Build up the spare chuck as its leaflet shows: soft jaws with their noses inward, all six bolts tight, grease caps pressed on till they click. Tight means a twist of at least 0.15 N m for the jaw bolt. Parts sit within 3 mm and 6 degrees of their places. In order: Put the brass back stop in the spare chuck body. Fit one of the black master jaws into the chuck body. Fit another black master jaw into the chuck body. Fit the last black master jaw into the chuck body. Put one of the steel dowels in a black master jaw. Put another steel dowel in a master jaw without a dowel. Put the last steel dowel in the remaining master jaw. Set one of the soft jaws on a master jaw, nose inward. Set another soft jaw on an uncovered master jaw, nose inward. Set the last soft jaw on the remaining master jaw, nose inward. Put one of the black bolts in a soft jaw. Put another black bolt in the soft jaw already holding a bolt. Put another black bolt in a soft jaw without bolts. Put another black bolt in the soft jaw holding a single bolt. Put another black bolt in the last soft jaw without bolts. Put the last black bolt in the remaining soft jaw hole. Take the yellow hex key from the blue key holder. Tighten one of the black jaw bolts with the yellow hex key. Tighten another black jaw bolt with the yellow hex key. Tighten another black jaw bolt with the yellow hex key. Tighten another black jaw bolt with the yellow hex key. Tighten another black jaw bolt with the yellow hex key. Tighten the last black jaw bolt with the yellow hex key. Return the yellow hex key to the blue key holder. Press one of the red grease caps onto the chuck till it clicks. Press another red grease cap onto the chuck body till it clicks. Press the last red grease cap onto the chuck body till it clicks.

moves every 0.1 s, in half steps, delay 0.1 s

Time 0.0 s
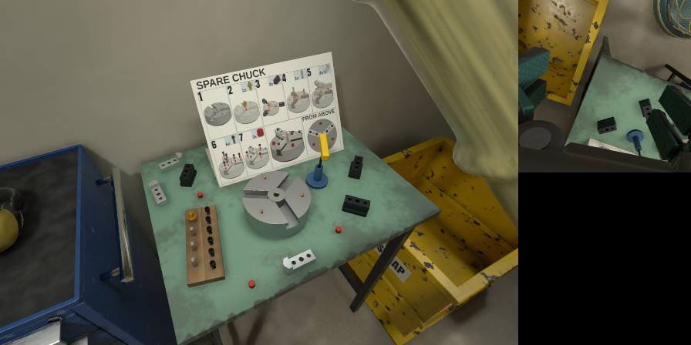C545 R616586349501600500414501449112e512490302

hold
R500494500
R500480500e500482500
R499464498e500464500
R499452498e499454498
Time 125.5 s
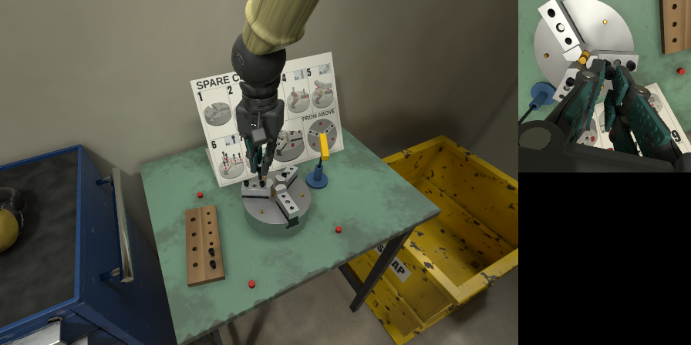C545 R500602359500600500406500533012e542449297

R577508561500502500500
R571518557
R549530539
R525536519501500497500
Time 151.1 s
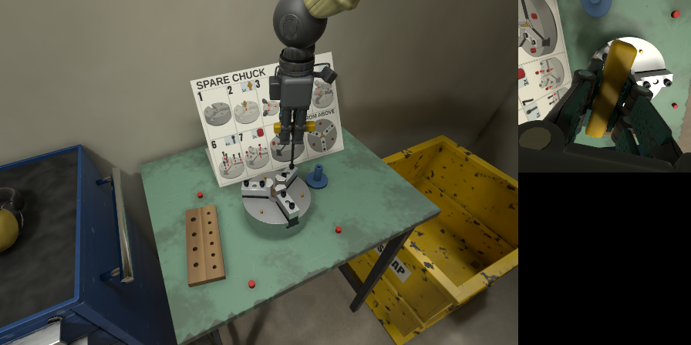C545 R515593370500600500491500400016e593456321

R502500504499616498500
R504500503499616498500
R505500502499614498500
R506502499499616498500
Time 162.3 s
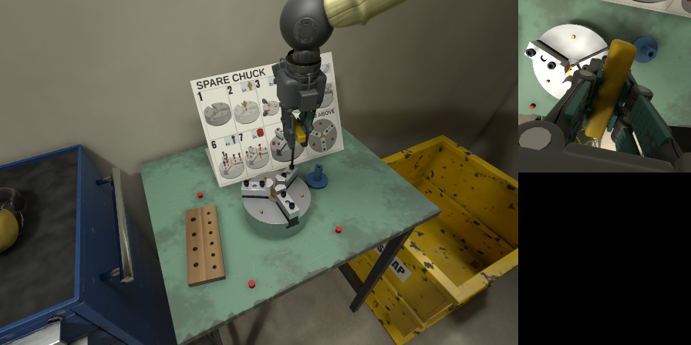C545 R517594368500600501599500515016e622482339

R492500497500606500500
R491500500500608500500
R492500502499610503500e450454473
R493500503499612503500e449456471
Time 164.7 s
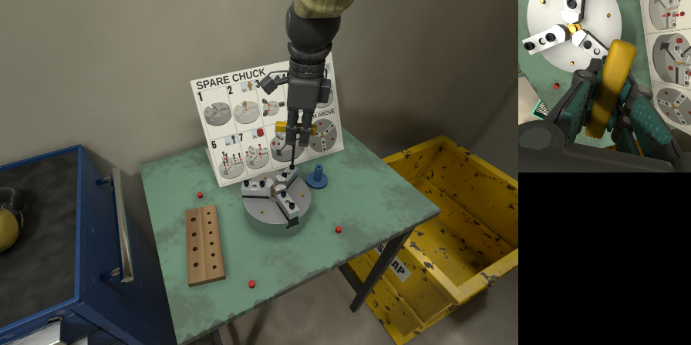C545 R518593369498600500522500598016e533448287

R500488504499418498500e568484532
R499498507500392500500e591486552
R497500508498384501500
R494498505500384500500
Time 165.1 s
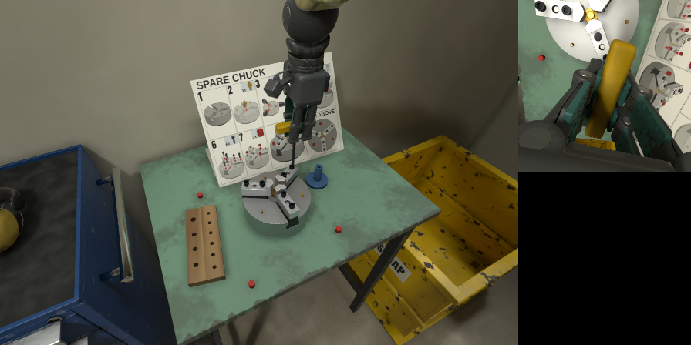C545 R518592370499600499461501592016e544445291

R492498502500386500500
R492498502500384500500e584508551
R493498503500384500500e586512552
R495500503500384500500e583516550
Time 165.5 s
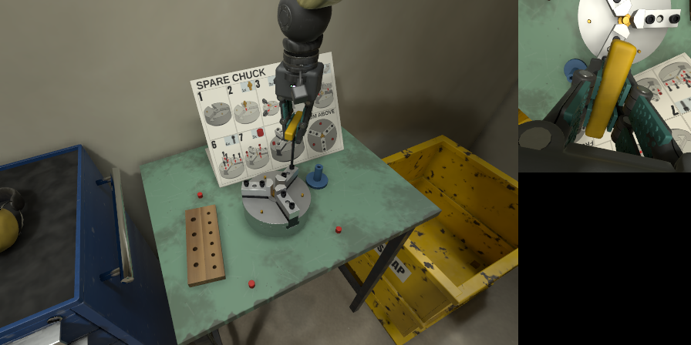C545 R517591371500600497404501528016e562445302

R495500498500386500500
R491498495502384499500
R493498494502384499500e576528549
R496500495500384500500e579534551
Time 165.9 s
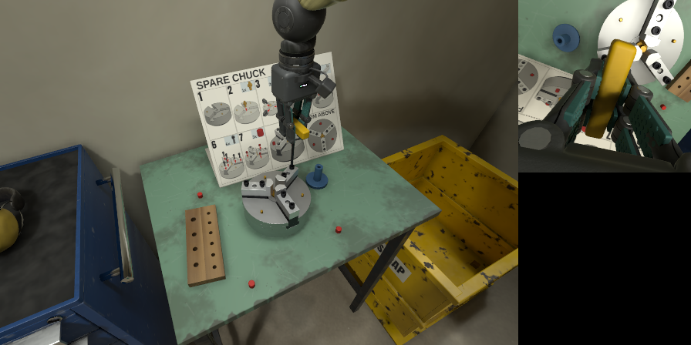C545 R515591371502600498417501444016e578450312

R497500495500386500500
R497500493500386500500e571542544
R497498493502384499500e574546545
R499498494502384499500e570548542
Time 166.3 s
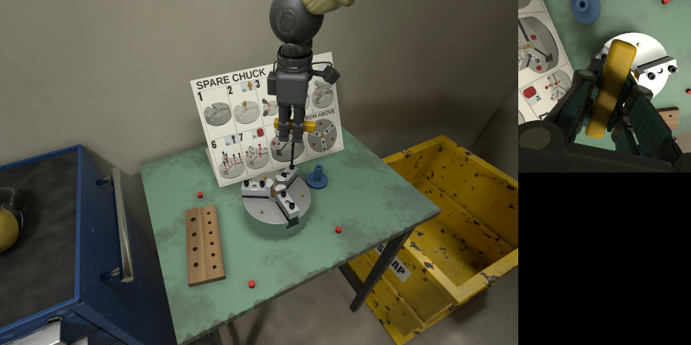C545 R515592369503600500489500401016e594457323

R504500494500384500500
R504500494499384498500
R504498494502384499500e560554534
R504500494502386499500
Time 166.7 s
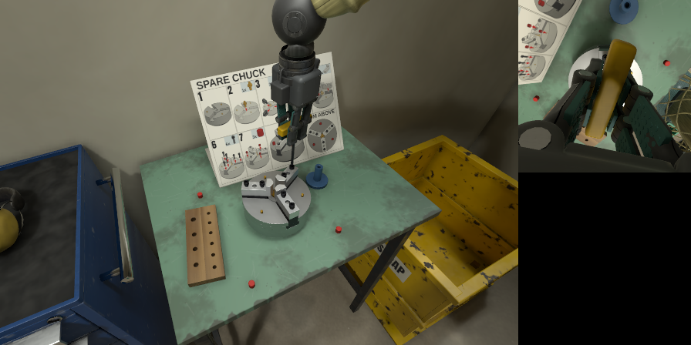C545 R515591368502600501570500428016e609468331

R505500497500388500500
R506500499500390500500e546552527
R506500499502392499500
R506500499502406499500e533544520
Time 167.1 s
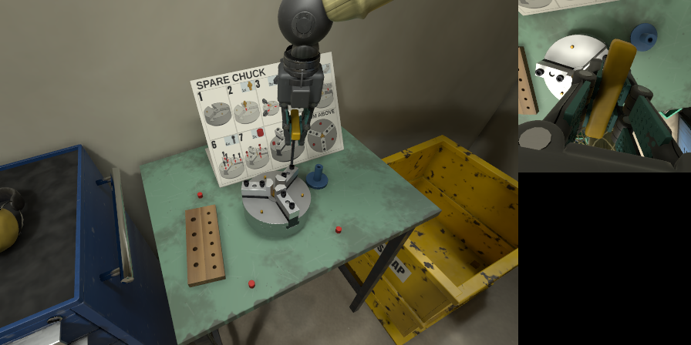C545 R517591368500600502600500504016e620479337

R502498499500448500500
R499500498499484498500
hold
hold
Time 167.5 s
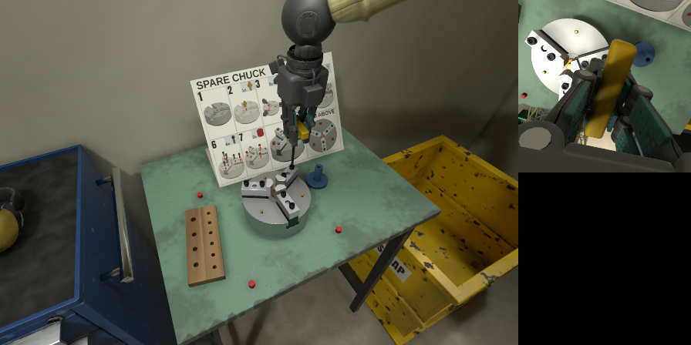C545 R517592368499600501593500537016e625485340

hold
hold
R500498500
hold
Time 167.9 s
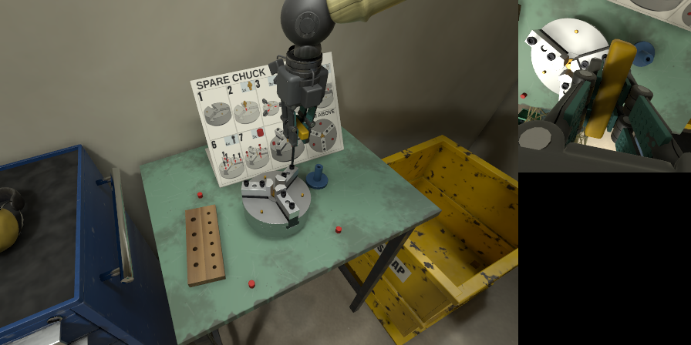C545 R517592368500600501593500537016e624485340

hold
hold
R499502498
R499506498
R499510498
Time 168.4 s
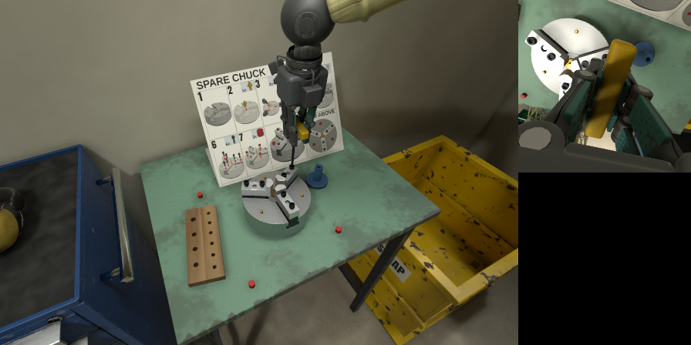C545 R517592368500600501593500537016e624485340

R500510500500506500500
R497506499500544500500
R495504498500584500500e472468487
R492500497500604500500
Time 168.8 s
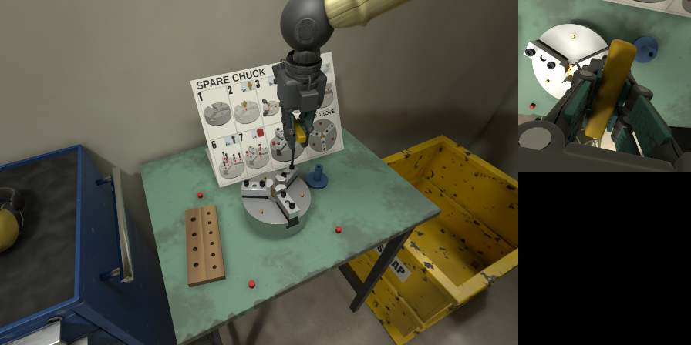C545 R517594368500600501599500515016e623483340

R492500497500608500500
R493500499500608500500e451452476
R494500501498610501500
R495500503498614501500
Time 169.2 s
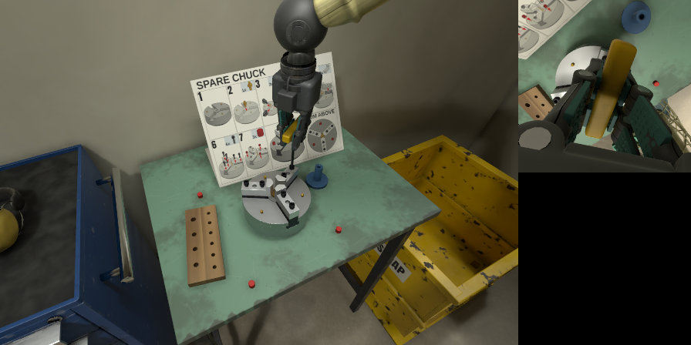C545 R516594368502600502579500439016e613474335

R494500505498616501500
R495500504500618500500e435452464
R496500506500618500500
R499500507500618500500
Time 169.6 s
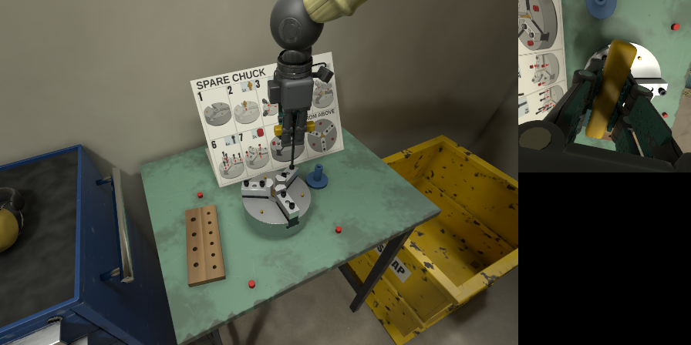C545 R515594369502600500503500400016e601463328

R501500506500618500500
R503500505499618498500e427462457
R504500505499618498500
R508500503499616498500
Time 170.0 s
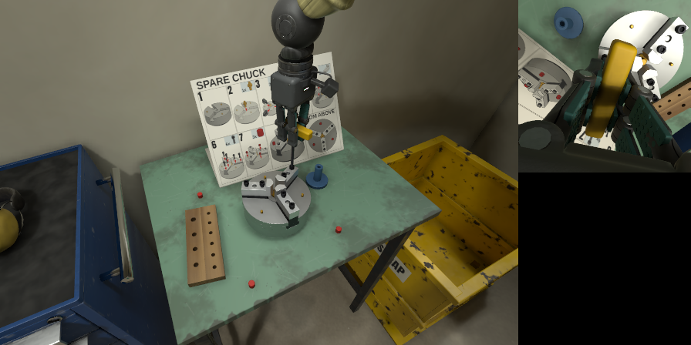C545 R515594371501600498424499435016e586454319

R509500500500618500500
R508500498499618498500e420476451
R507500497499618498500e418482452
R507500497499618498500e415486451
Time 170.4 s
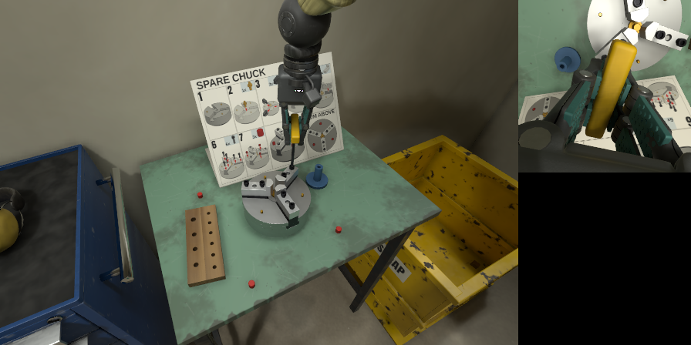C545 R517594371499600498402500518016e570448309

R508502494499618498500
R507502492499616498500
R505502491499618498500
R504502489499618498500
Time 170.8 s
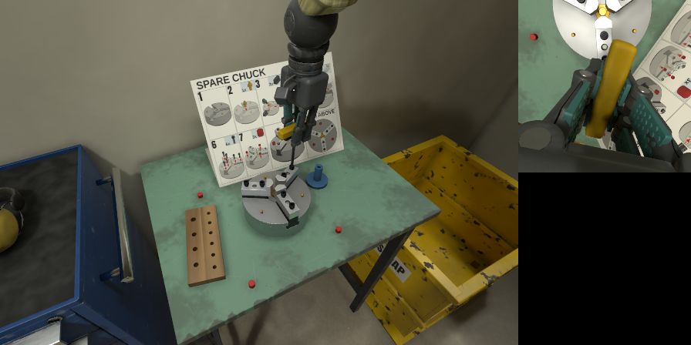C545 R518594370497600499453500588016e553445298

R502502490498618496500e399514444
R500496491498586496500
R500488496498528496500
R502484499498468496500
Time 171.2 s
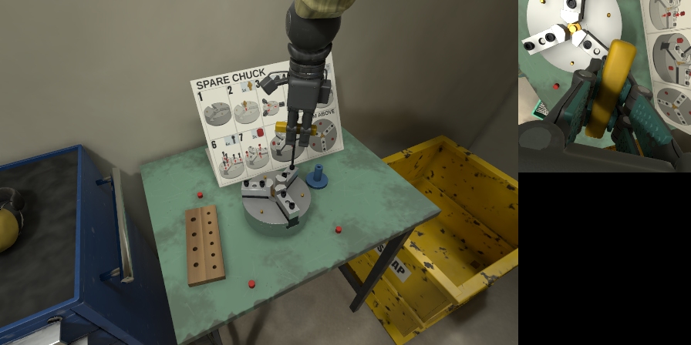C545 R518593369497600501522500598016e535447288

R502490504499418498500
R497498508500392500500
R495500509500384500500
R494498505500384500500e591498552
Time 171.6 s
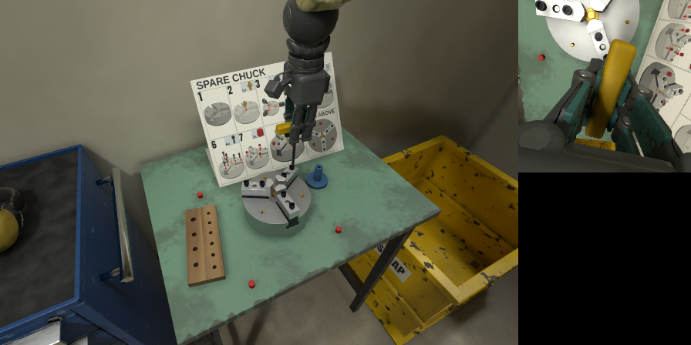C545 R518592370499600499461501592016e545445292

R493496503500384500500e592504554
R495498503500386500500e586508552
R495500503500386500500
R492500502500384500500
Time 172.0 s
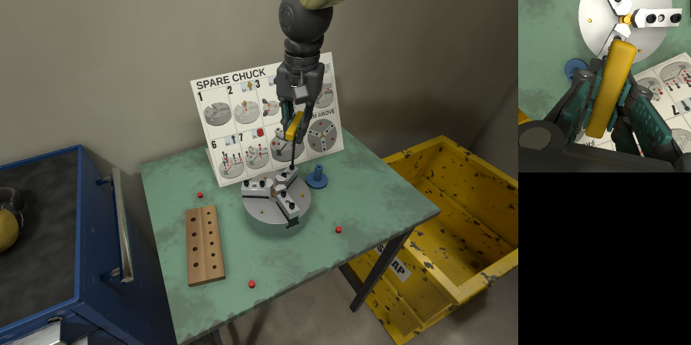C545 R517592371500600497404501529016e564446303

R493498499500384500500
R494498496500386500500e577528548
R493498494502384499500
R493500494502384499500e575536547
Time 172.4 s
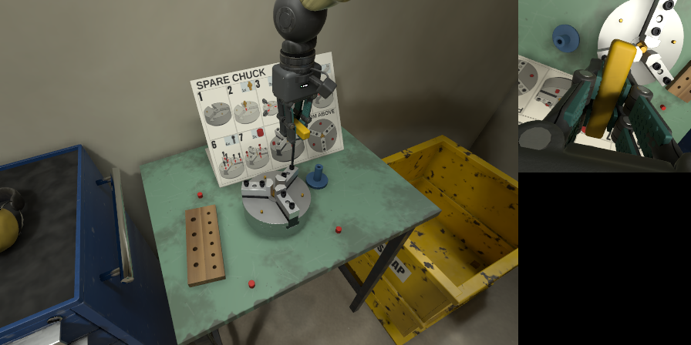C545 R516592371502600498417500444016e581450314

R495500494500386500500
R499500494500386500500
R499498494500384500500
R498498492502384499500e566548542
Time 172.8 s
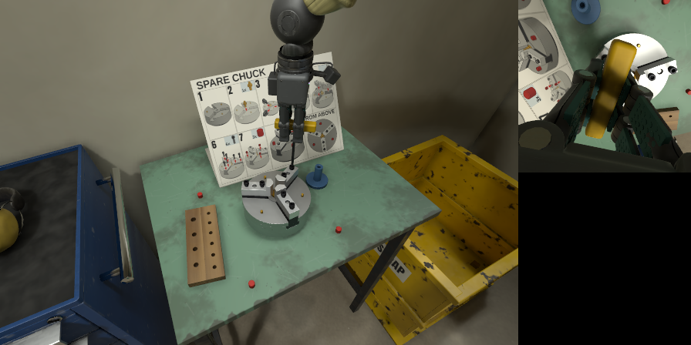C545 R515592369502600499490500401016e596458324

R501500493502384499500e565552540
R504500494500384500500
R504500494499384498500
R505500496502386499500e552554531
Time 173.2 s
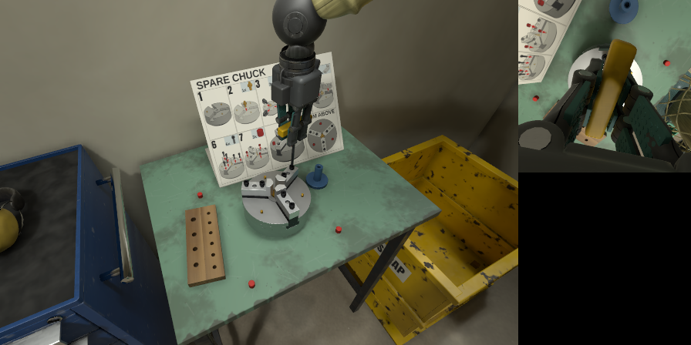C545 R516592368502600501570499428016e610469332

R505498496502388499500
R505500497500390500500
R506500499500392500500e542550524
R504500500502406499500
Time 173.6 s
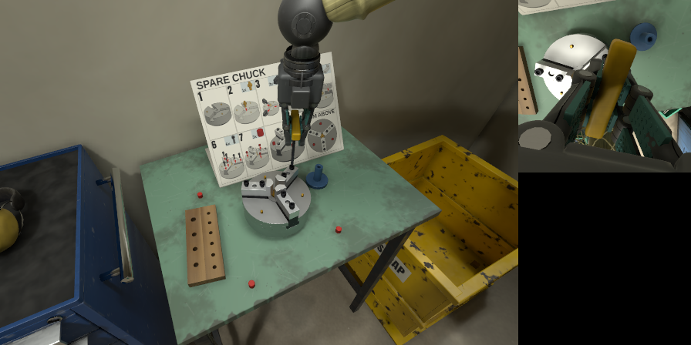C545 R517592368500600502600500505016e620480338

R503498501500448500500
R499500498500484500500
hold
hold
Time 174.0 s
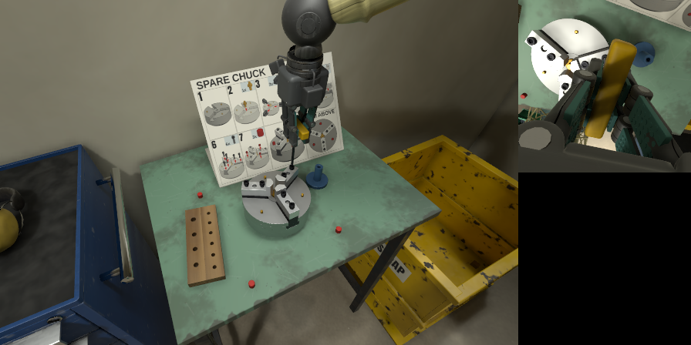C545 R517592368499600502593500537016e625485340

hold
R502502499499500498500
R500506500
R499508498
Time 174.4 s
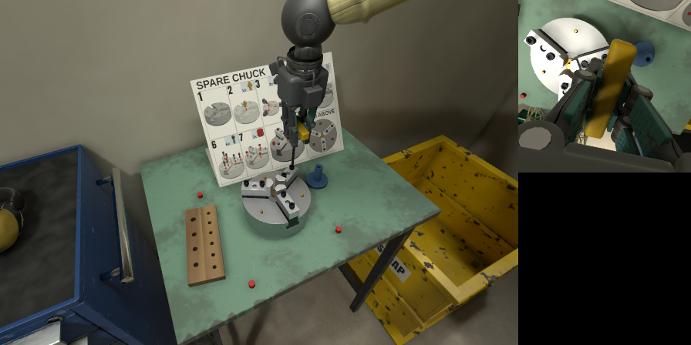C545 R518592368500600501593500537016e625485340

R499510498500506500500
R496508497501544502500e488490497
R494504496500584500500e473472489
R492500497499604498500
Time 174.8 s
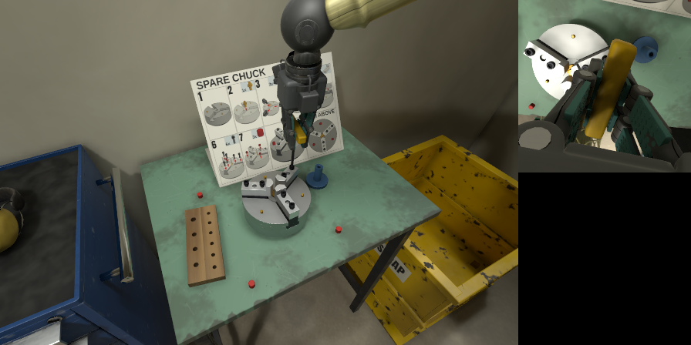C545 R517594368499600502599500516016e623485340

R492500497499610498500
R493500499498612501500e453450476
R494500501498616501500
R495500503498616501500e445452473
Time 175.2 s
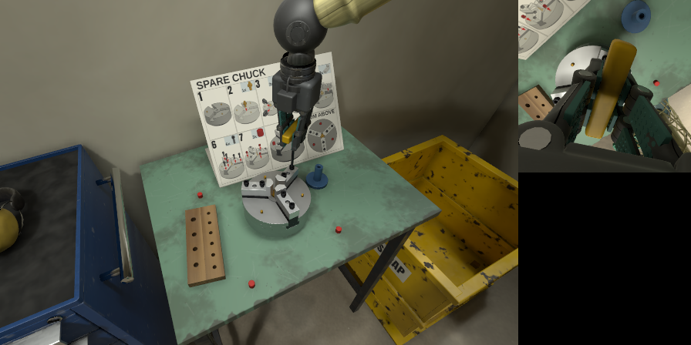C545 R516594368501600501578500437016e614474335

R493498503498616501500
R495500504500616500500e437454465
R498500505500616500500
R500500504500618500500
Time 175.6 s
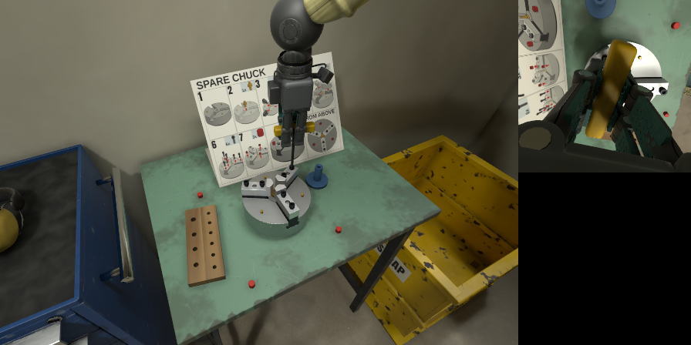C545 R515594369502600500502500400016e602464329

R501500506497616499500
R503500505497616499500e429462461
R504500505499618498500
R507500501499616498500e425466453
